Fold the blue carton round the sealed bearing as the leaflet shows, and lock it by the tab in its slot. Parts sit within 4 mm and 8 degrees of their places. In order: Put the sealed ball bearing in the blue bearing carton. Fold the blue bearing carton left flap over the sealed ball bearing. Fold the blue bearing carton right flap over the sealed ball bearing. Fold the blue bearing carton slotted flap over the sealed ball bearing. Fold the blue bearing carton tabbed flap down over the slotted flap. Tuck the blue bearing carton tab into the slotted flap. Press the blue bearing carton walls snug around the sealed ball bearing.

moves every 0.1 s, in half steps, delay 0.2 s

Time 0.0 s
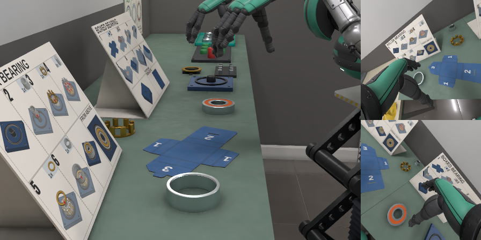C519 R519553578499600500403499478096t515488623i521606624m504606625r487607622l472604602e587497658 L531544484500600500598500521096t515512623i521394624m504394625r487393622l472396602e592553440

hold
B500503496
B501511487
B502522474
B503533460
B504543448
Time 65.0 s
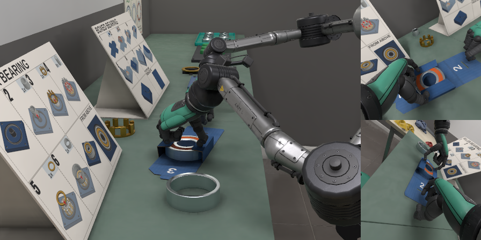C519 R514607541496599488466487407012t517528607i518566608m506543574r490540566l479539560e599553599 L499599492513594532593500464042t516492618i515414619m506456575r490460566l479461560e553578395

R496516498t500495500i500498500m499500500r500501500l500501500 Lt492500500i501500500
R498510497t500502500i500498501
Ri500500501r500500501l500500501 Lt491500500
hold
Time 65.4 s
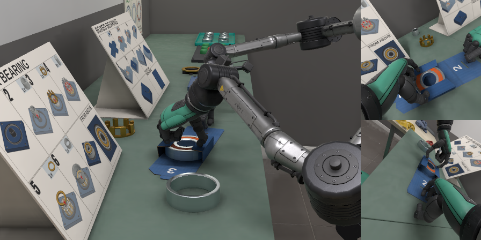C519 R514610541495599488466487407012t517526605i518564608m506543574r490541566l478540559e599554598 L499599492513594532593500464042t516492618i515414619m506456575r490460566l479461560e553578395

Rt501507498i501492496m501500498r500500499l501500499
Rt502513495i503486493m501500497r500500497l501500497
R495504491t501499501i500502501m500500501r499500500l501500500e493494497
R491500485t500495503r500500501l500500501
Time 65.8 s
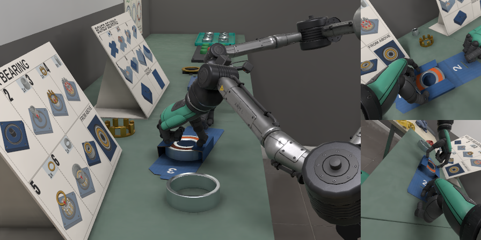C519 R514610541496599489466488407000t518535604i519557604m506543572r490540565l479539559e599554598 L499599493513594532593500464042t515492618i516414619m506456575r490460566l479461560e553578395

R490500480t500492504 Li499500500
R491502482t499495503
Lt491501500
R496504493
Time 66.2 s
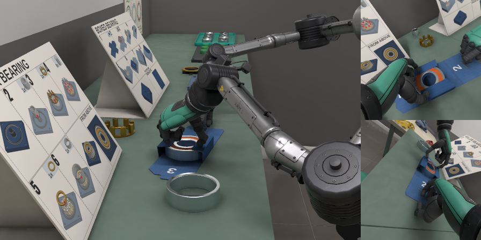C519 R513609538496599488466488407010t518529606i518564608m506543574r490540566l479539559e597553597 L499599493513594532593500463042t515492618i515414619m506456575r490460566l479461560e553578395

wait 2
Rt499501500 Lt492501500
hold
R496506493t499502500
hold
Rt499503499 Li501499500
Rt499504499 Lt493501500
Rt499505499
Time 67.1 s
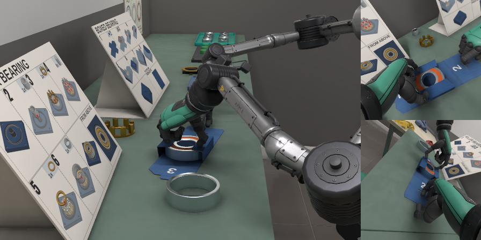C519 R513609538496599489466488407012t518527607i518564608m506543575r490540566l479539559e597553597 L499599493513594532593500464042t514492618i515414619m506456575r490460566l479461560e553578395

Rt499505499
Rt499505498
R499506494t499506498
R497504492
R496502490t500506498 Lt494500501i499500500
R496498490500498500500t500507498
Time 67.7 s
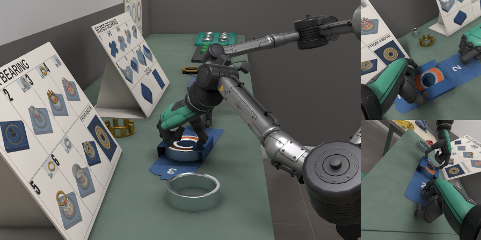C519 R513609538496599489466488407011t517528607i518564608m506543575r490540566l479539559e597553597 L499599493513594532593500464043t514493618i516413619m506456575r490460566l479461560e553578395

R496494490
R496488490t501507498 Lt495501500i500501500
R496484490
R496480490 Lt496500500
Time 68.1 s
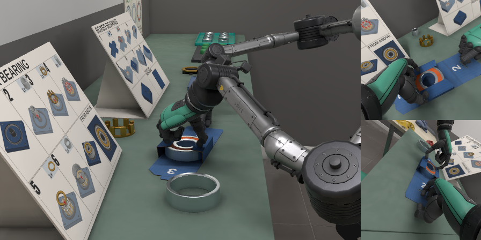C519 R512608537496599489466488407011t516528607i518564608m506543575r490540566l479539559e596553597 L499599493513594532593499463043t514493618i515414619m506456575r490460566l479461560e553577395

R496476490t502507497 Lt496500501
R496472486
R494468483 Lt497500501
R494466478
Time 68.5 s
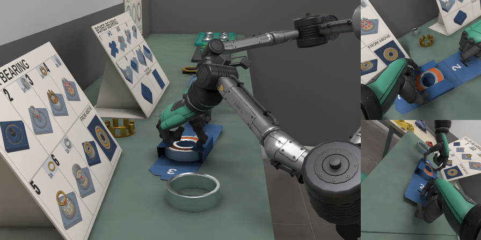C519 R512605537496599489466488407011t516528607i518564608m506543575r490540566l479539559e596551597 L499599492513594532593499463043t514493618i515414619m506456575r490460566l479461560e553577395

R493466474
R491464470 Lt498500500
R491464466t502507498e482478490
R488462458
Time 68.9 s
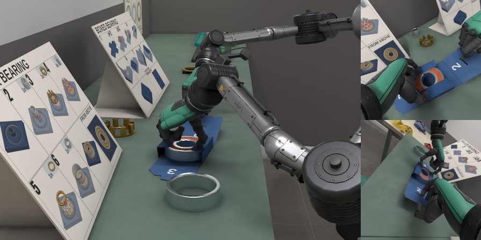C519 R511598534495599489466488407010t517528606i518564608m506543575r490540566l479539559e594549597 L499599492513594532593499463042t514492618i515414619m506456575r490460566l479461560e553577395

R491462466
R503470508
R516478556t501502500 Lt498500501i499500501
R525490586502500499500t500498501
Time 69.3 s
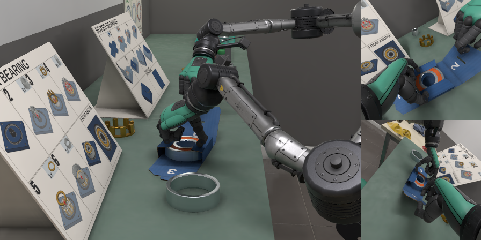C519 R510590528496599489467488406005t518533605i518564608m506543575r490540566l479539559e592545595 L499599492513594532593500463042t515492618i515414619m506456575r490460566l479461560e554577395

R530504590503500498500t499496502e547494534
R529514585t499496501e545494531
R529520585505500497500
R528520586505500497500
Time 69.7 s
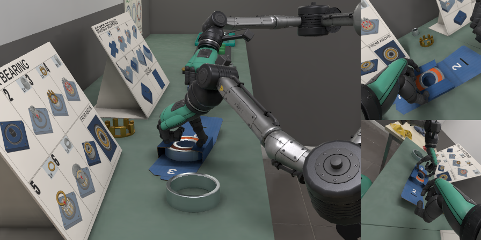C519 R516589547496599490466490406007t518531606i518564608m506543575r490540566l479539559e602544602 L499599492513594532593500463042t515492618i515414620m506456575r490460566l479461560e553578395

R528522586505500497500 Li500499500
R528522586505500497500 Lt497500500
R526520576505500497500
R516512544 Li500499500
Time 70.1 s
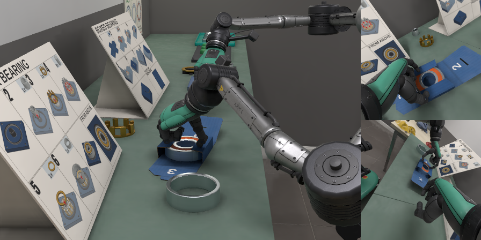C519 R523593564497600494466493406008t518530606i518564608m506543575r490540566l479539559e610545606 L498599492513594532593500463042t515492618i515414619m506456575r490460566l479461560e553578395

Li500499499
hold
hold
hold
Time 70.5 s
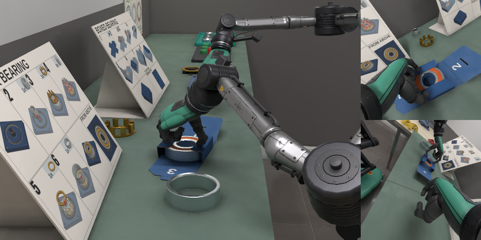C519 R525594570498600495466495406008t518530606i518564608m506543575r490540566l479539559e613545607 L499599492513594532593500463042t515492618i515414618m506456575r490460566l479461560e553578395

Lt497501500
R497502502
Li500500501
hold
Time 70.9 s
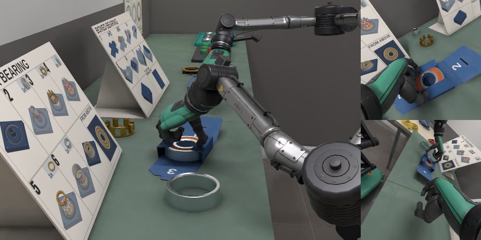C519 R525594570498600495466495406008t518530606i518564608m506543575r490540566l479539559e613545607 L498599492513594532593500463043t515493618i515414618m506456575r490460566l479461560e553578395

R497502499
hold
Lt497500501
hold
Rt507503502i499503501m500500502
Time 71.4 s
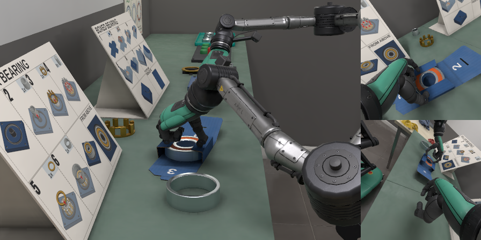C519 R525595570498600495466495406008t518530606i518564608m506543575r490540566l479539559e613545607 L498599492513594532593500463043t515493618i515414619m506456575r490460566l479461560e553578395

Rt529517502i498522510m499505522r500498509l500499503
Rt543535493i501551507m498540549r498512539l498502521
Rt539549479i504565491m498593534r493558552l490528542
Rt515553467i509551480m499598504r493601521l483574528
Rt490542473i508526483m500562481l483577502
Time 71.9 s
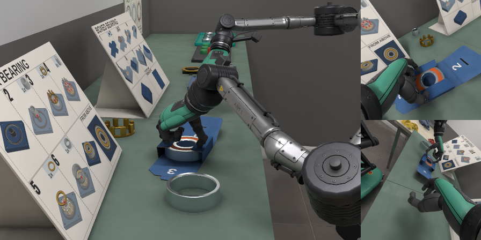C519 R525595570498600495466495406032t568572596i519626611m504611626r486575619l476555596e613545607 L498599492513594532593500463042t515493618i515414619m506456575r490460566l479461560e553578395

Rt488523484i506510491l488550483 Lt497500500
Rt494507496m500508491r500510491l498516487
Rt497502499r499507493l500505495
R501518502m500504496
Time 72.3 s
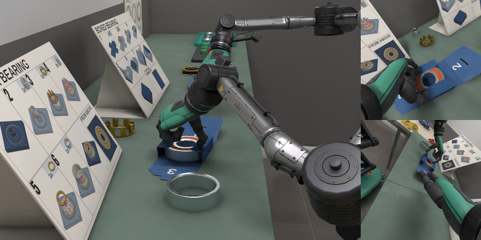C519 R525595570498600495466495406029t558603574i527643597m504651604r483640602l460621587e613545607 L498599492513594532593500463043t515493618i515414619m506456575r490460566l479461560e553578395

R507540503t498501500r500503497e506506501
R510558501l500500499e507510500
R510560501l500501498
R505560492l500499500
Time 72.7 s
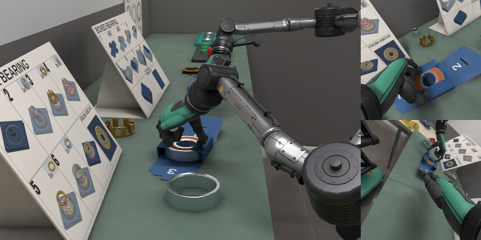C519 R526602570498600495466495406029t556604574i527643597m504654602r482645598l460623585e614546607 L498599492513594532593500463043t515493618i515414619m506456575r490460566l479461560e553577395

R497556480l500500501 Lt497499501
R490538464
R484518451 Li500501500
R479504440
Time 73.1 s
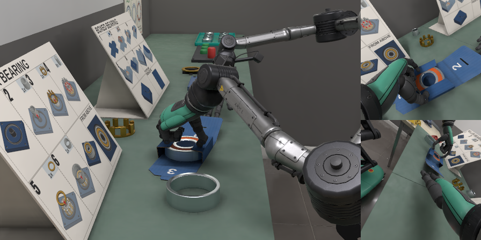C519 R526612565498600495466495406029t556604574i527643597m504654602r483645598l460623585e612550606 L499599492513594532593500463042t515492618i515414619m506456575r490460566l479461560e553577395

R478500434
R478498434e467498485 Lt497500500
R478496438e467496485
R481494446e470496486
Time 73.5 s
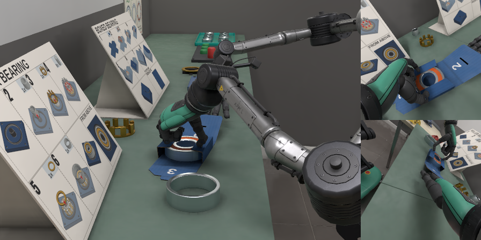C519 R521612552498600495466495406029t556604574i527643597m504653602r483645598l460623585e607551603 L499599492513594532593499463042t515492618i515414619m506456575r490460566l479461560e553577395

R484494456
R487496463
R489498467
R489496471
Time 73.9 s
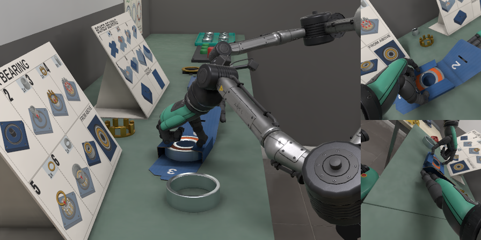C519 R519611544498600495466495406028t556604574i527643597m504651604r483645598l460623585e601551601 L498599492513594532593500463042t515492618i515415619m506456575r490460566l479461560e553577395

R490494473m500503496 Li500499500
R490490476
R492488479m501505494
R493482485m501506494 Lt497500501
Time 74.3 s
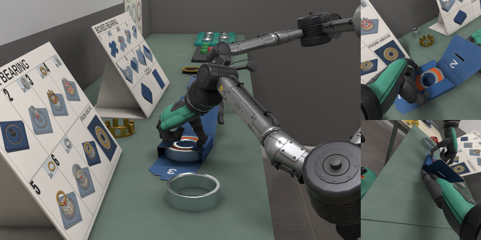C519 R517610539498600495466495406027t556604574i527643597m504650606r483645598l460623585e599551599 L498599492513594532593499463042t515492618i515414619m506456575r490460566l479461560e553577395

R495478491m500506494
R495474491m500506493
R495474489497500502500
R495480484494500501500
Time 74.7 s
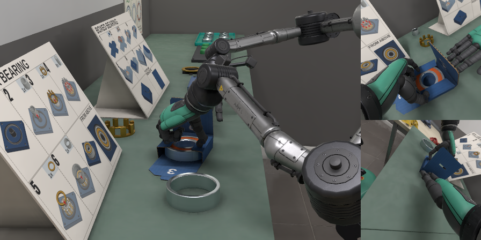C519 R516606537498600495466495406029t556604574i527643597m504654602r483645598l460623585e597550598 L498599492513594532593499463042t515492618i515414619m506456575r490460566l479461560e553577395

R493490481494500501500
R491500477496500500500
R491508477496500500500m501500500 Li499500501
R492510484m500500501e491500494 Lt496501500
